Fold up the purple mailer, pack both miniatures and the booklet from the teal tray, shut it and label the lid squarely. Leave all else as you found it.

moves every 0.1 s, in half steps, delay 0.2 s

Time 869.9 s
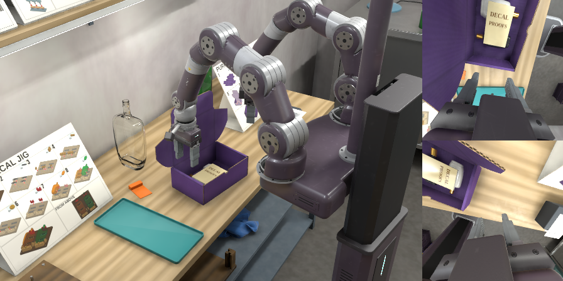C532 R534730654500600500500500600041e571619625 L474733591500600501573501432044e503619564

R462490538501432498500 L424472467
R449490549501432498500 L422478507497500501500
R444492551502434501500 L421484544
R447492548501438503500 L427488563
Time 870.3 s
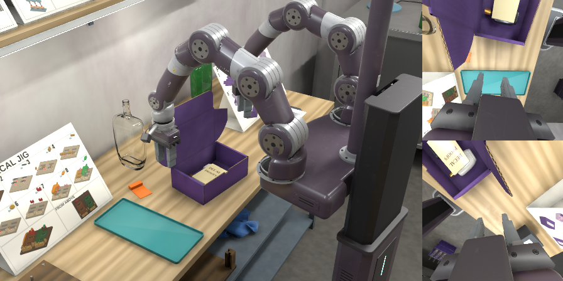C532 R526727662501600500450501586041e566623630 L458727584501600500573500432040e496619558

R467494529501460503500 L457494543
L487496513501500503500
R503496497
hold
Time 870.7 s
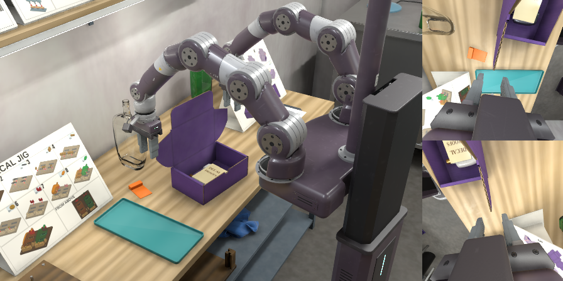C532 R518727669500600500426500568041e562627633 L447726594500600499573499432040e492625562

hold
hold
R497500501 L499502502
hold
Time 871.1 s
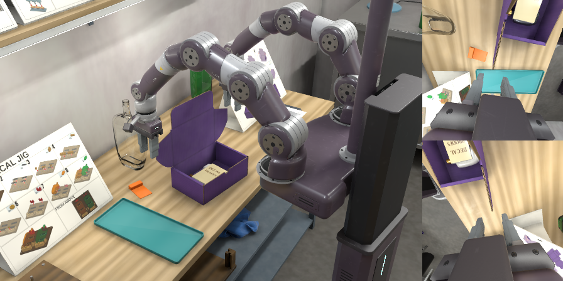C532 R518727669499600500427499568041e562627633 L447726593500600500573500432040e492625562

L502498501
L503498499
hold
hold
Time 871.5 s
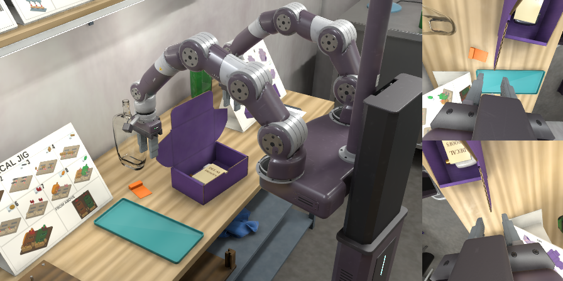C532 R518727669499600500427499568041e562628633 L447726594500600500573500432040e492626562

R488508486499500497494 L516506516500500500495
R476516471499500497489 L530512531498500499490
R472518468 L535516536499500497500
R474516469498500499500 L533514534
R483508480 L522508522
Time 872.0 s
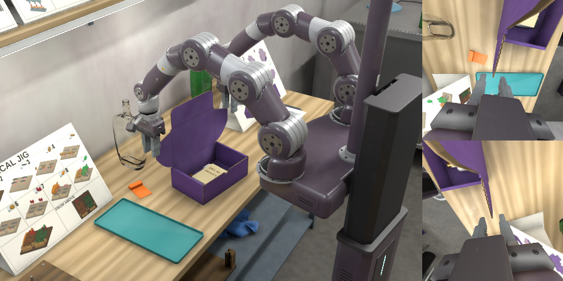C532 R514729665501600500427501568030e559630632 L451728598500600499573499432030e493627566

R496502492500500500470 L510500507500500500470
hold
hold
hold
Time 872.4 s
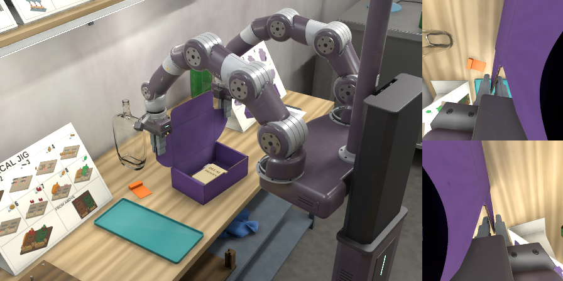C532 R511731662502600499427502568006e557631631 L455730602501600499573499432007e494628568

R503498497500506500500 L503498497500494500500
R511498487500530500500 L514496490500468500500
R519498474500558500500 L526496483498442499500
R519496466499572497500 L533496483496430499500
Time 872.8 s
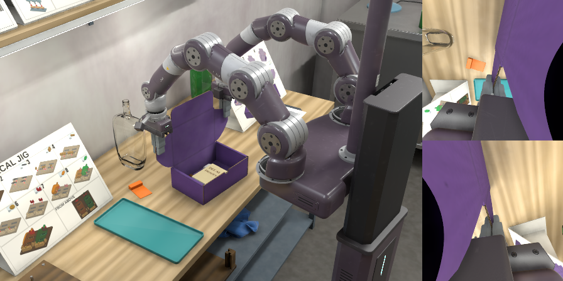C532 R512731661502600499434502575006e557631630 L456730601501600499580499440006e495627568

R516496463497574495500 L537496489496428499500
R512496464497574495500 L540496494496426499500
R506496462499572497500 L540496498496426499500
R500496460501572498500 L539496504496426499500
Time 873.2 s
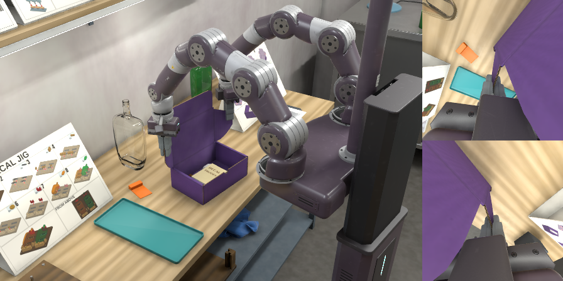C532 R515731653503600498490503599006e559628627 L464730598502600498600498497006e498624567

R496496461499572497500 L539494508496428501500
R489496463501572498500 L537496514496428501500
R484498463501572498500 L536496518497428501500
R482498465501572498500 L533498521497428501500
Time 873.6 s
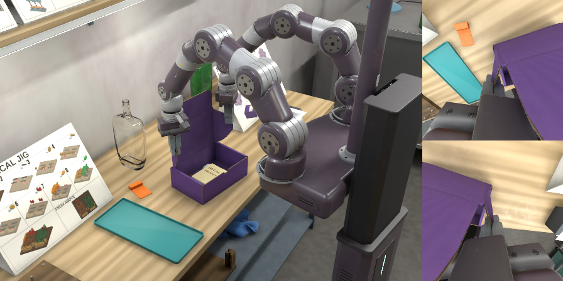C532 R514730646505600497538501593006e558626623 L470729600503600496589499545006e502622568

R483500469504568501500 L531498522499434502500
R498508474509540511500 L527506507510462509500
R516516478515508519500 L525514487518492516500
R526522479519496521500 L526518479519504519500
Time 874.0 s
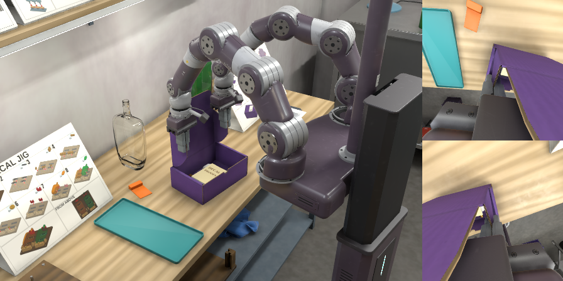C532 R511732639499600502575500567006e557625619 L477731603497600502561500579006e506620570

R524524483519494519500 L522522478515506518500
R521526488519494519500 L516522482515506519500
R516526488517494518500 L515522486513506517500
R514524488516496516500 L516522488514504515500
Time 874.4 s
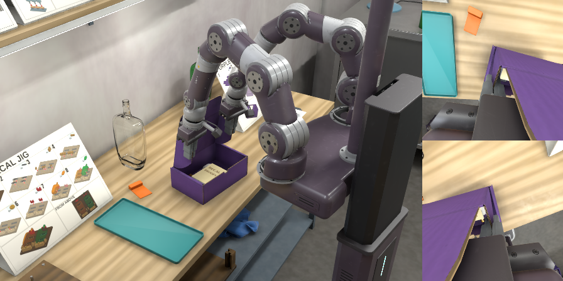C532 R516736636483597517572501569006e563623613 L480735599482597516564499577007e511618566

R514524488515496513500 L518522489512504514500
R512524489513496513500 L518520489511502512500
R509516492508498509500 L513514492506502508500
hold
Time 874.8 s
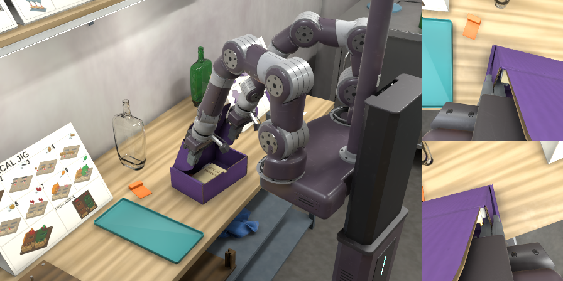C532 R518740634472593526570501571006e573630607 L482739597472592526565498576007e522628553

hold
hold
R502504501501500498522
hold
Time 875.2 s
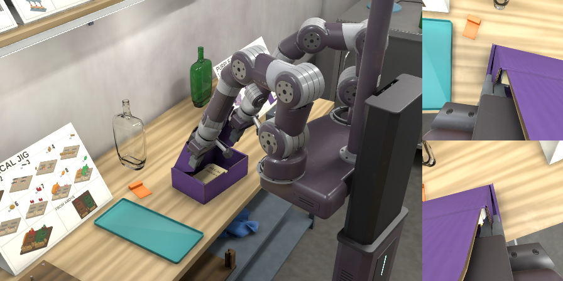C532 R518741633471592526570502571006e575631606 L483740596471592527565498576006e525630550

hold
hold
R502496501
R513472492496498494500
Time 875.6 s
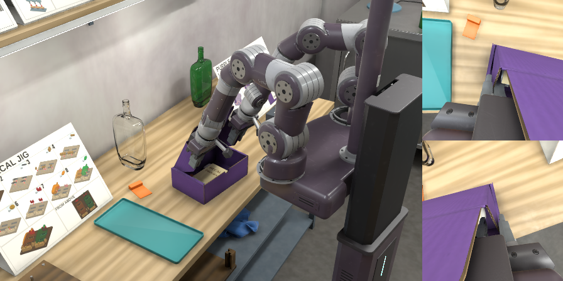C532 R519741633472592527570501571028e574632606 L483740597471592527565499576006e524630551

R528448486489498488505
R546450506485498482500
R560464534480496477507
R572474557478496472500
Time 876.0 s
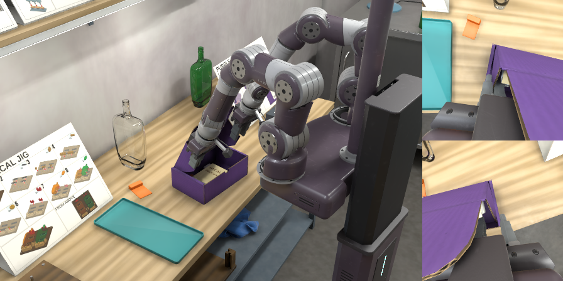C532 R524733633478595520570501572033e572619608 L483740597471592527565499576006e524630551

R573480567479494472500
R537492575497480495500
R486506584522464522500
R467506582537462529500
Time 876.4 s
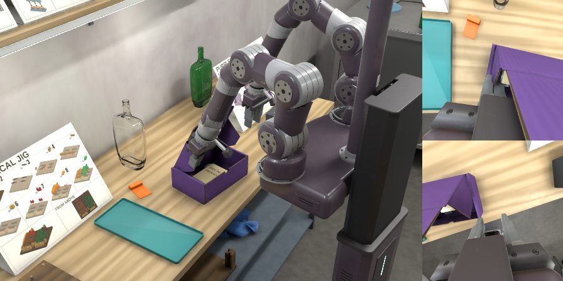C532 R536729647490599508564500577040e571611622 L483740597471592527565499576006e524629551

R470498574541466524500
R476494568538470520500
R484488570540474519500
R487482574541478517500
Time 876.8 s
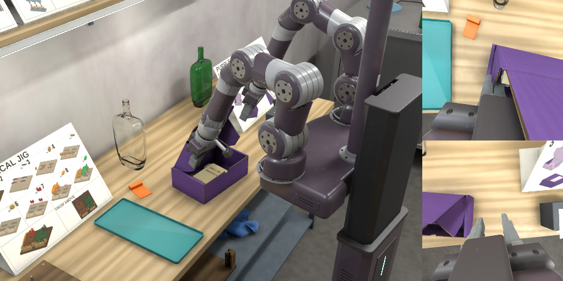C532 R529730662467590527542488590040e575617624 L483740597471592527566499576006e524630551

R486480569541480515497
R479474571546478521500
R468464574550474527500
R452456552543464535500
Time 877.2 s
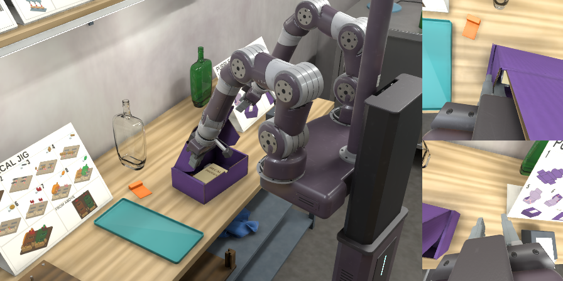C532 R525726678450573546530465589037e577622628 L483740597471592527566499576006e524630551

R434456515532454544500
R428460475518442548500
R432466443509432545500
R451476417500426540500
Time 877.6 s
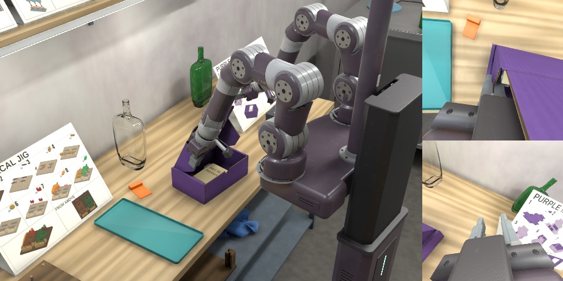C532 R511717683418542538514451586037e578631636 L483740597471592527565499576006e524630551

R474484399495420536500
R502490389490414530500 L500502500
R531496384488408525497
R562502392484406522500
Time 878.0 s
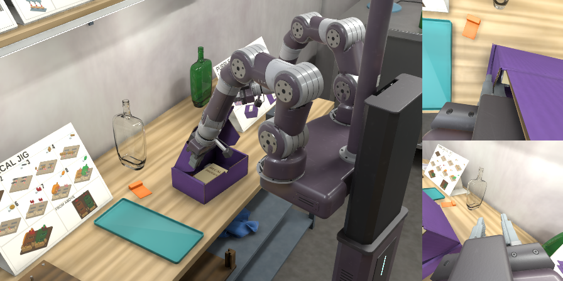C532 R504713662403518483476453585037e577641646 L483740597471592527566499576006e524629551

R590502403483406520500
R580502433487430513500
R541500471494466506500
hold
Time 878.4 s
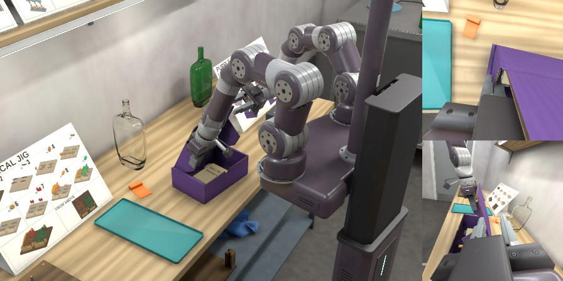C532 R520714642431501427435455561034e577653654 L483740597471592527565499576006e524629551

hold
hold
R501500498
hold
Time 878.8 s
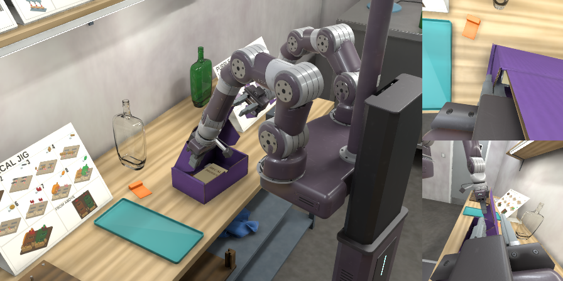C532 R520714642433500426434455560034e577655655 L483740597471592527566499575006e524630551

Re519520468
R501498498
hold
R502496494
Re517516466
hold
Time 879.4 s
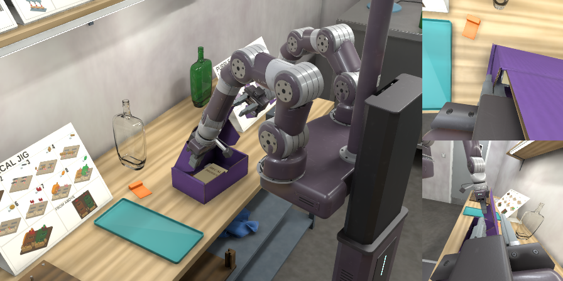C532 R520714642433500426434455560034e577654654 L483740597471592527566499576006e524630551

Re517520468
Re519520468
R501498498
hold
Re519520468
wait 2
R485498482500500500497
R467496464
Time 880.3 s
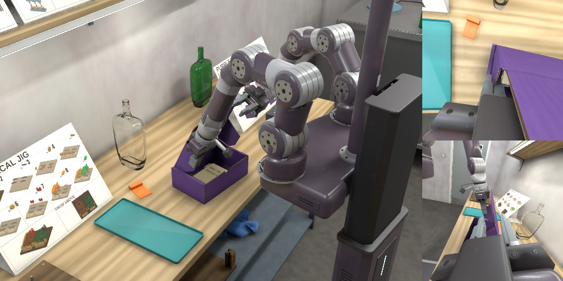C532 R520713642433500426434455560034e577654654 L483740597471592527566499576006e524630551

R461494458501500498497
R464494461
R480496477
R494498492500500500472
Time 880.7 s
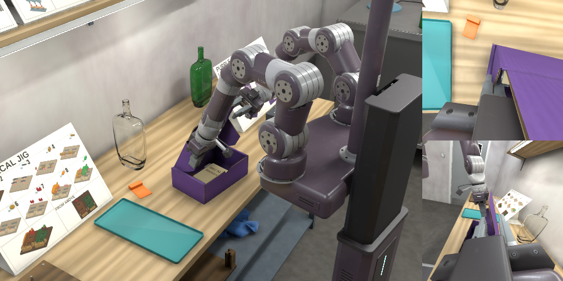C532 R513713634433501426433455560028e571652650 L483740597471592527566499575006e524630551

hold
hold
hold
L501502498498500499522
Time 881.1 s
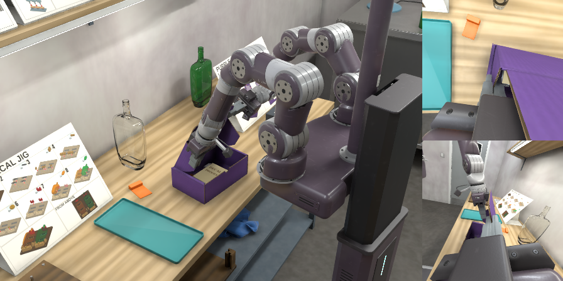C532 R512713633433500426433455560002e571652649 L483740597471592527566499575006e524630551

hold
hold
hold
L504494495501500498500
L511470485496500494500
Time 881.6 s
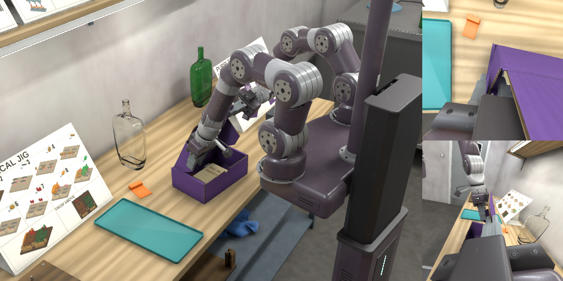C532 R512713633433500426433455560002e571652649 L483740597471592526566499575028e524630551

L516448476490502491505
L507456473489502488500
L494478473491500489500
L486490472490500491500
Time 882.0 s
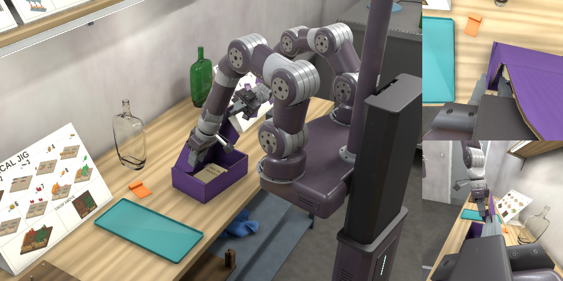C532 R512713633433501426434455560002e571652649 L485732593477595522566499575033e520617555

L484490472490500493500
L483488474492500493500
R503500497503500505500 L479488466490500491507
R509506492519500521500 L463486444482502484500
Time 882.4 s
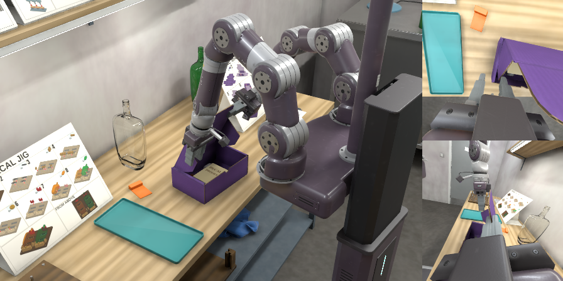C532 R512713633433501426434455560002e571652649 L482730588482597516566500575033e510609560

R514510488534498538500 L452482432478510476513
R515514486540498544500 L467478460487538483500
R515516486540498544500 L485480493491564495513
R514516488542500547500 L496480511494576500500
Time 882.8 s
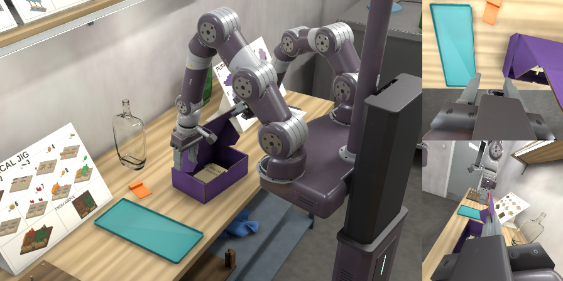C532 R514715631433500426447430548002e572653648 L474726577496600505575499566054e502607555

R514516490542500547500 L496478513496578501514
R511516491542500545500 L496478511497576501500
R511518491542500545500 L496480511497576501513
R509520490542500545500 L496480511496576501500
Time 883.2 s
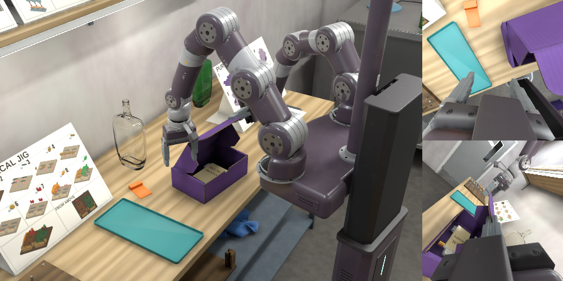C532 R516718629433500426471408526002e573656647 L473723579498600503598501520081e504606555

R509518492542500545500 L497482510496570499500
R506518496542500545500 L498490506498540499500
R503520497542500545500 L506496508500514500500
R503520497542500545500 L533498536500512500500
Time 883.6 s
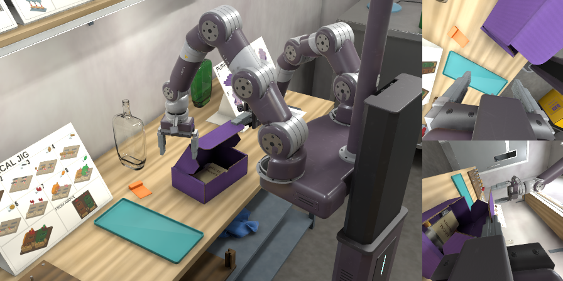C532 R518723627433500426509401492002e574661646 L472719582500600501594501467094e505606556

R503518497542500545500 L559500565500520500500
R503518499542500545500 L569500579500524500500
R502516501538500539500 L569500581500526500500
R502508501524500522500 L569500581500526500500
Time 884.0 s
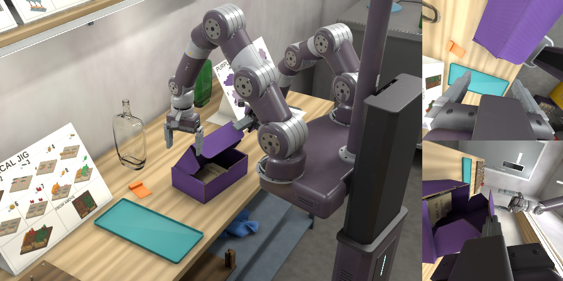C532 R518727627433500426538414466002e575666645 L481719592500600501590501456094e511606563

L569500581500526500500
L569500579501526498500
L563500573501522498500
L539500542501512498500
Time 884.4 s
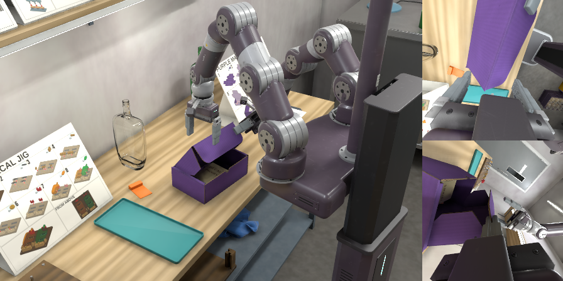C532 R518728627433500426549425455002e575667645 L495719609499600499579500439094e519609573

hold
L503498499503500499500
hold
L501506498502500501497
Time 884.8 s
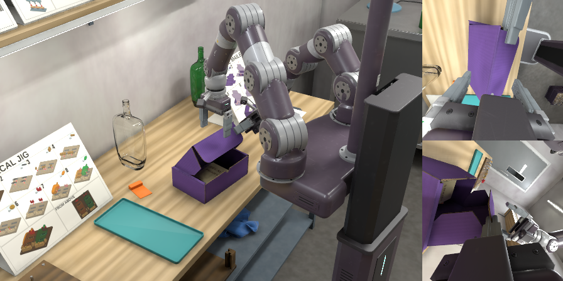C532 R518728628433500426549425455002e575667645 L502719617500600499574500433094e521610575

R501500496502498501500 L501536498
L503562499501498498500
R499500497 L500558500
R499498497503500499510 L498538499502500501500
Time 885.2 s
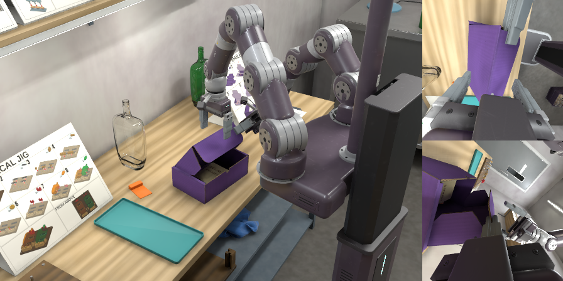C532 R519729627433499426550425456002e575667645 L503725617500600500574500433094e520614579

L501516498502500501491
L501504496
hold
R505498504
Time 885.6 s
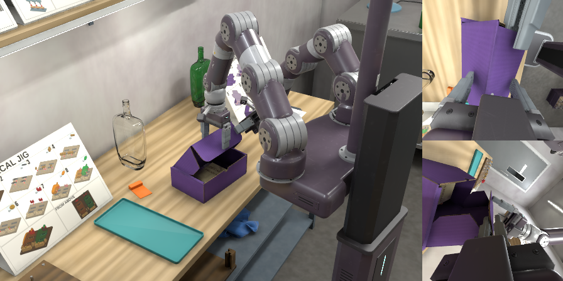C532 R518729627433500426549425455012e575667645 L502732618501600500574500433082e518617582

R527500528
R542502551499500497500
R525510559495502484503
R497520554490504465496
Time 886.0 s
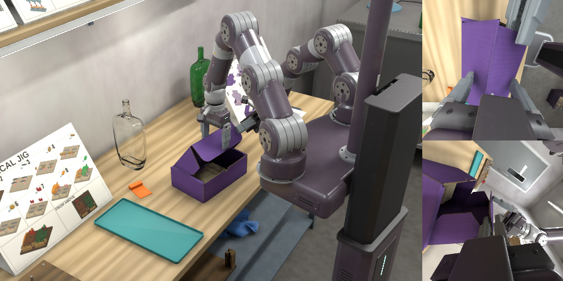C532 R522729632433500426549425455012e579668649 L502732618501600500575500433082e518617582

R475528551486508453500
R463532549484510446500
R458534547485510443500
R458534547485510443494
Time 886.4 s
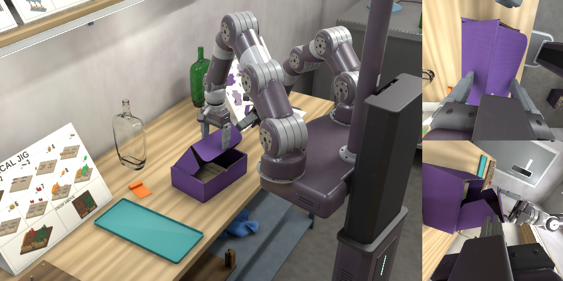C532 R521734644432512428525411461006e578669653 L502732618500600500575500433082e518617582

R456538547485510447500
R449542542487510454500
R432548535494508473500
R417554524
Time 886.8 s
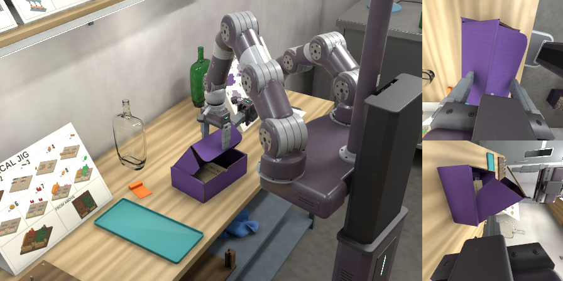C532 R511742655437530429485405472000e572675656 L502732618500600500574500433082e518617582

R423548492
R437538461
R449528448
R461524445
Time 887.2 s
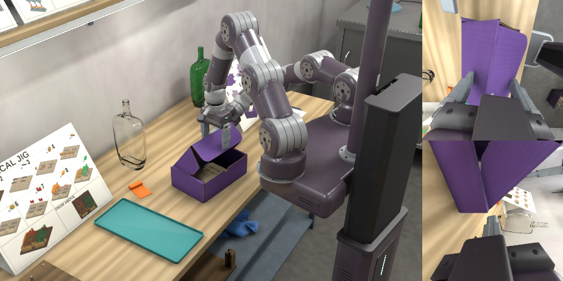C532 R495753657438534429477406474000e564692653 L502732618501600500574500433082e518617582

R479514453
R499506464
R505500478
R503498490
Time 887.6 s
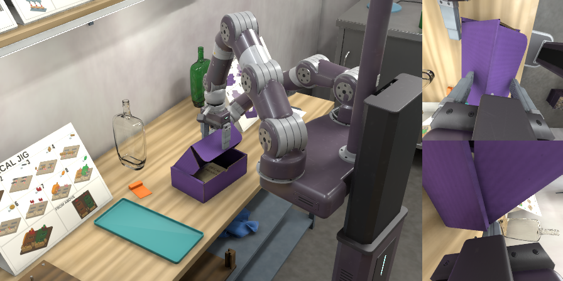C532 R489758646437534430477406474000e561692649 L502732618501600500575500433082e518617582

hold
R501498496
L500500500501500503500
L496506501506502508500
R501498496500500500500 L493512502511502512483
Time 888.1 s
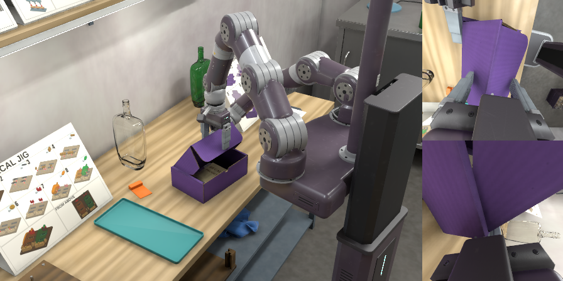C532 R489758645437535430477406474000e561691648 L502732617500600500574500433082e518617582

L494516500512500514500
L497518497514500515485
L499522496513500517500
L506524496511500512496
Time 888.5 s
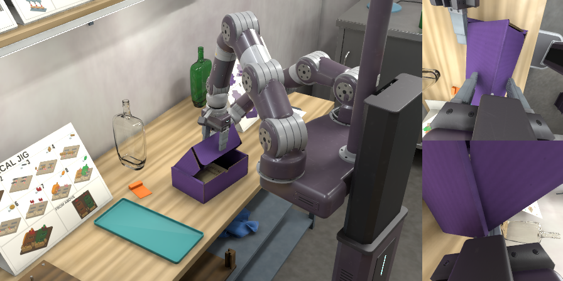C532 R489758645438534430477406474000e561691648 L501735618491599507573511433058e520617582

L512526495507500504500
L513526494
L511524491
L512524489499500497500
